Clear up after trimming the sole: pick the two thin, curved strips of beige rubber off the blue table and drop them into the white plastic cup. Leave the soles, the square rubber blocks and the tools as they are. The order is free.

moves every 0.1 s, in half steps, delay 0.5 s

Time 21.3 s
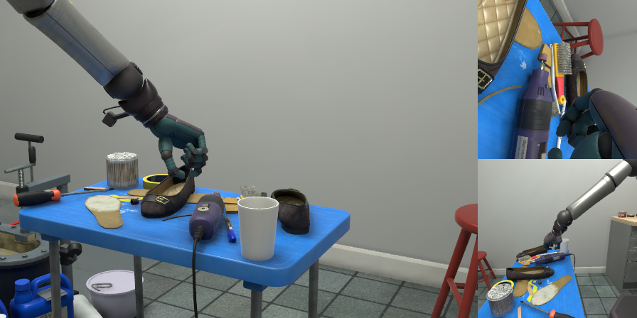C513 R475581550529587459564514576006t518532607i518562608m507544575r490540566l479539560e406477490

hold
hold
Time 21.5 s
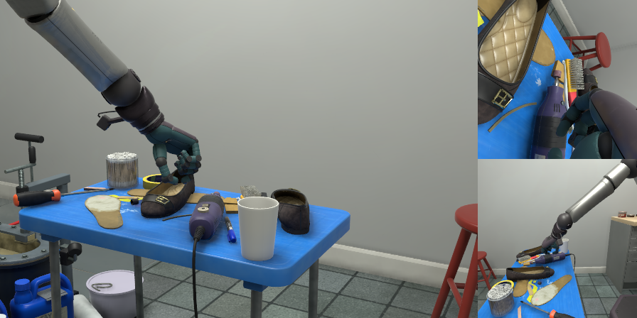C513 R471587555527590465559513579006t518532607i518562608m507544575r490540566l479539560e407479491

R499514498503498501500
R499528498503496503500
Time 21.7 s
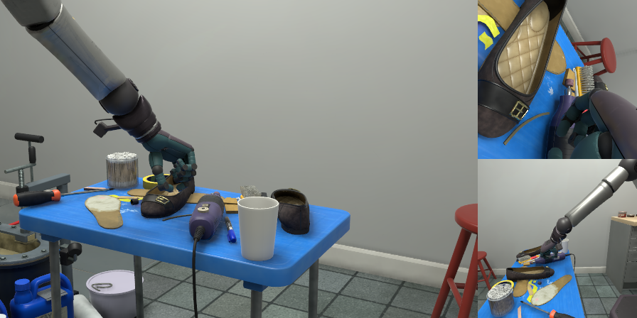C513 R469591558527590466558513581006t518532607i518562608m507544575r490540566l479539560e407482493

R500540496504494505500
R500540496502492506500
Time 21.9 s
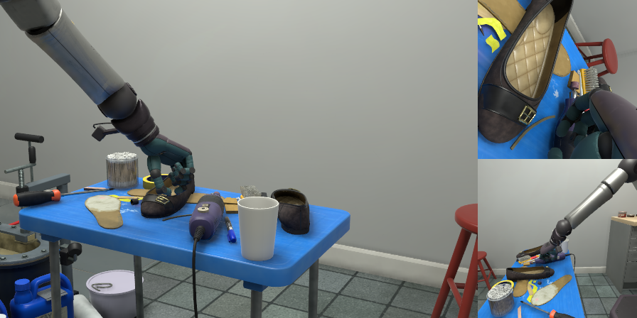C513 R468593559527590467558513581006t518532607i518562608m507544575r490540566l479539560e407483494

R500540496
R499534498
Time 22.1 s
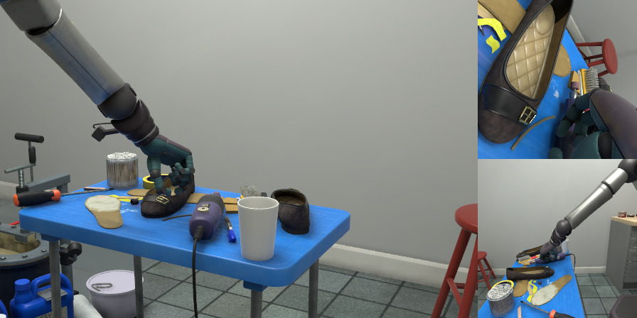C513 R468593559527590467558513581006t518532607i518562608m507544575r490540566l479539560e407483494

R499530498
R499524498
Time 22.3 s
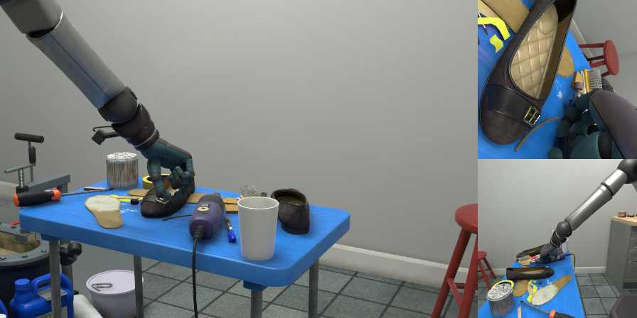C513 R468595559526591468557512581006t518532607i518562608m507544575r490540566l479539560e407484495

R499518498
R499512498
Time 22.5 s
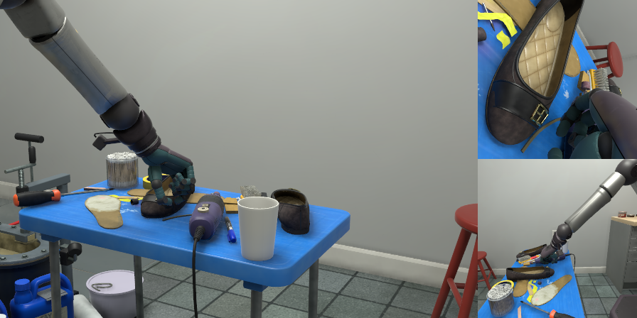C513 R468599559525592469555513583006t518532607i518562608m507544575r490540566l479539560e408485496

R497506497
R494502496
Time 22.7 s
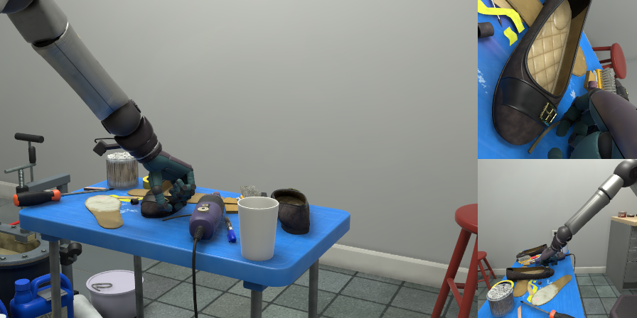C513 R468601559525592469554513583006t518532607i518562608m507544575r490540566l479539560e409487496

R489502489500502500500
R488500485500504500500
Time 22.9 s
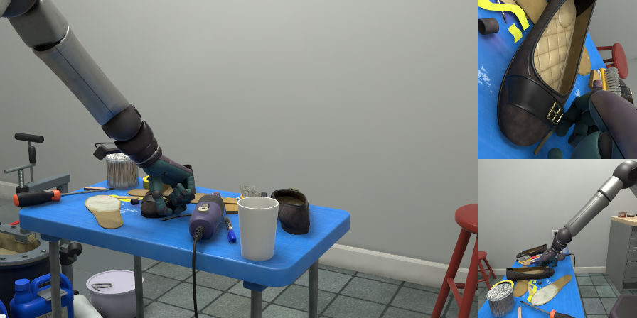C513 R468604559525592469554513583006t518532607i518562608m507544575r490540566l479539560e409488498

R483500479500506500500
R481500473500508500500
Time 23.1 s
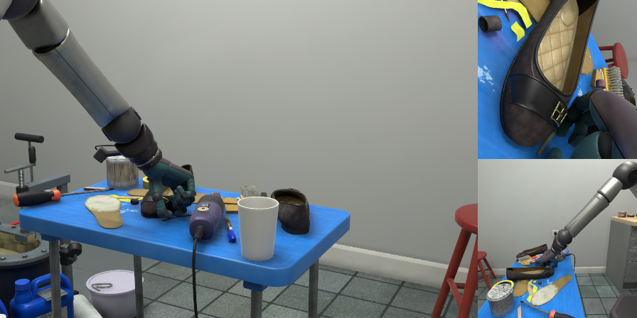C513 R468605559525592469554513583006t518532607i518562608m507544575r490540566l479539560e409489498

R475500469500510500500
R471500464500512500500i499501501
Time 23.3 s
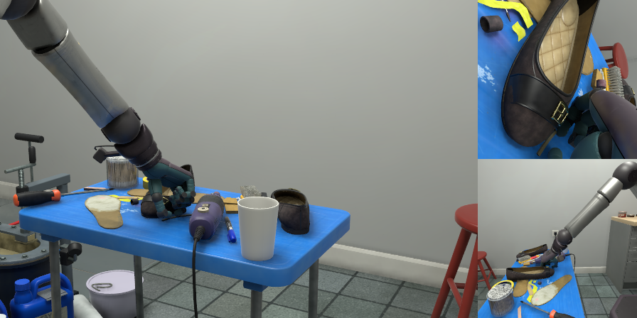C513 R468605559525592469554513583006t518532607i518562607m507544575r490540566l479539560e408489498

R468500463500514500500e467488498
R467500461500514500500
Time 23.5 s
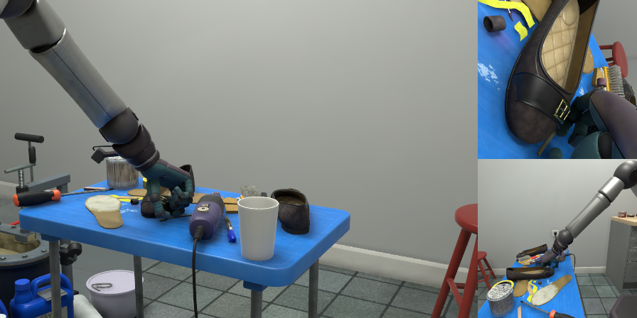C513 R467605558525592469555513583006t518532607i518562607m507544575r490540566l479539560e407489498

R468502463500514500500
R472502466498512501500
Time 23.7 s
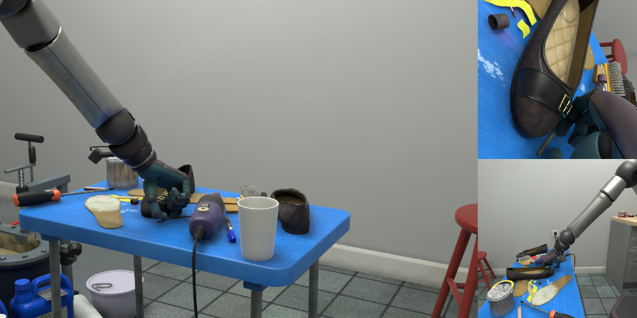C513 R465605556524592469556513582006t518532607i518562607m507544575r490540566l479539560e405488498

R476502471498510501500i500500501
R480502476
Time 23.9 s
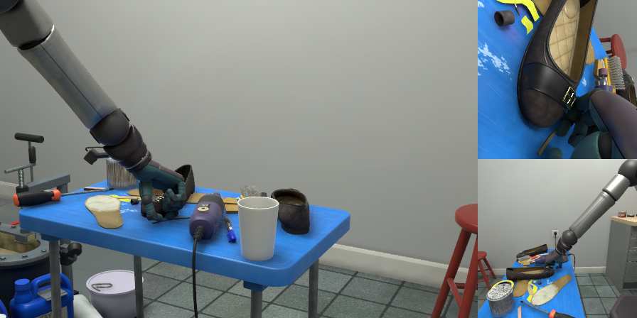C513 R463605553523592468559512580006t518532607i518562608m507544575r490540566l479539560e402487498

R486502482i500499501
hold
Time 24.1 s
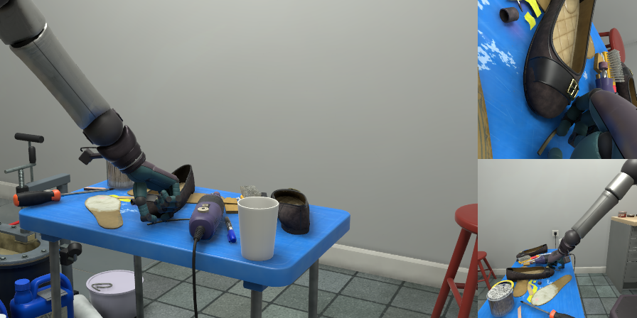C513 R460605550522592468562512577007t518532607i518563608m507544575r490540566l479539560e400486498

hold
hold
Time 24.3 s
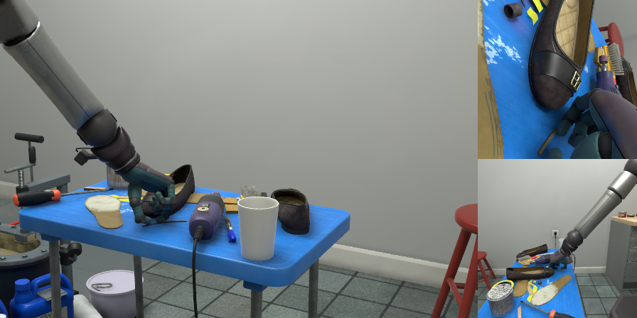C513 R458605548521592467565512575007t518532607i518563608m507544575r490540566l479539560e397485498

hold
R499492496
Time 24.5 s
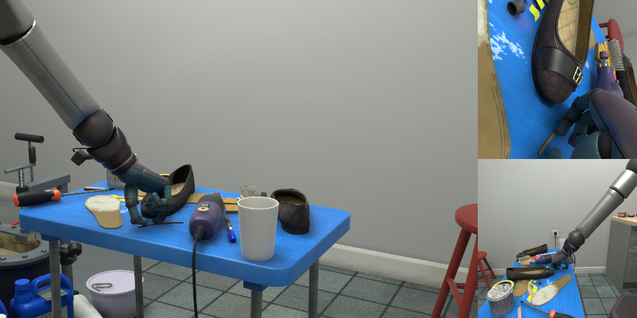C513 R457605547520592467566513574007t518532607i518562608m507544575r490540566l479539560e395485498

R499484496501500502500
R504480499507490506500
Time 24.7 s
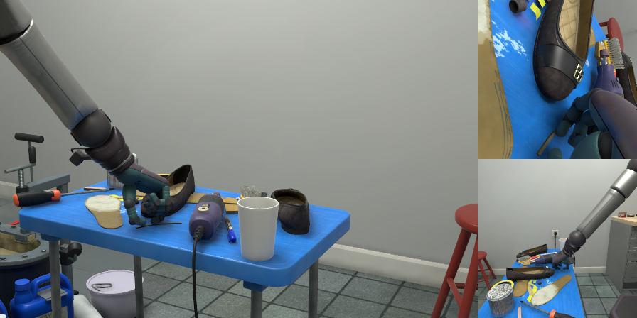C513 R456605546520592466566513574006t518532607i518562608m507544575r490540566l479539560e394484497

R510480503513478510500i500500499
R513484506516470513500
R514490507517466517500
R513494506520464518500
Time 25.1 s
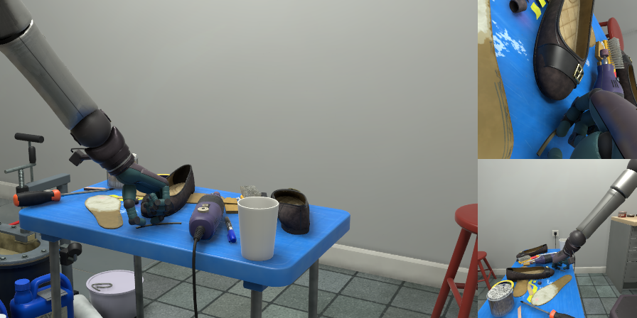C513 R456605546520592466566513574006t518532607i518562608m507544575r490540566l479539560e394484497

R516496507520464518500
R513498506520464518500
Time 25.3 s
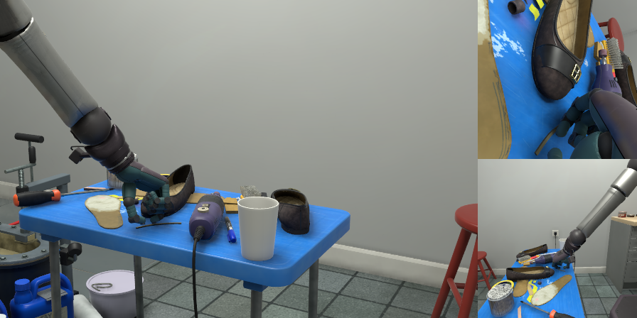C513 R456604546520592466566513574006t518532607i518562609m507544575r490540566l479539560e395483496

R513500506520464518500
R514500507520464518500
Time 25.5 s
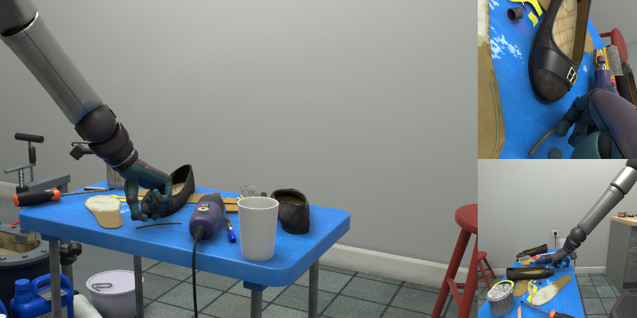C513 R457602546519594472559512580006t518532607i518562608m507544575r490540566l479539560e399480494

R514498507520464518500
R514502509520466518500
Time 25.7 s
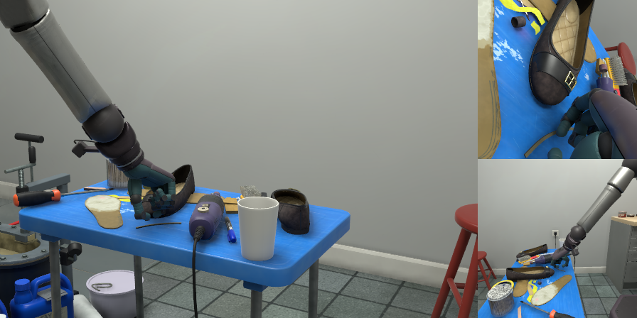C513 R458602547516596479550511586006t518532607i518562608m507544575r490540566l479539560e406478491

R516504507519470516500
R513508506515480511500
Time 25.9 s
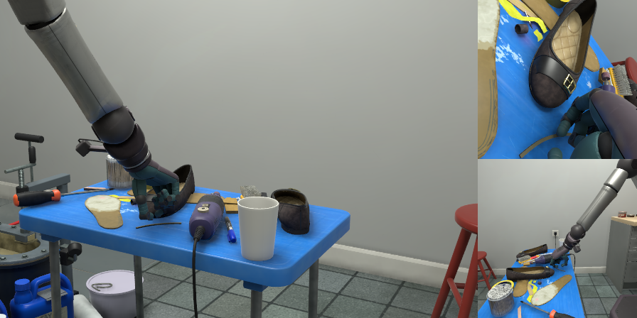C513 R459602548514598484543509590006t518532607i518562608m507544575r490540566l479539560e415477486

R508514503
R503516501
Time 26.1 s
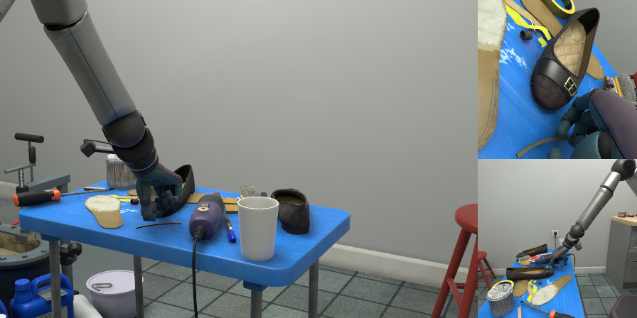C513 R460603549510599491531505595006t518532607i518562608m507544575r490540566l479539560e427478480

R500516500
hold
